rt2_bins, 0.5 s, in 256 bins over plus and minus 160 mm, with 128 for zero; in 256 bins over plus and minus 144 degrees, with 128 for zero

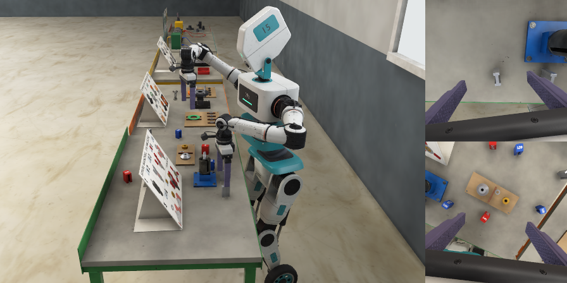R 396 -194 296, 0 0 -100, 0 -100 0, 128. L 398 281 109, 0 0 -100, -18 -98 0, 128. Base. Camera 1010 1657 989, -34 -84 -43, -93 38 0

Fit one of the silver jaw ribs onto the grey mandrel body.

0 128 128 128 128 128 128 0 129 127 80 128 128 128 152 128 128 128
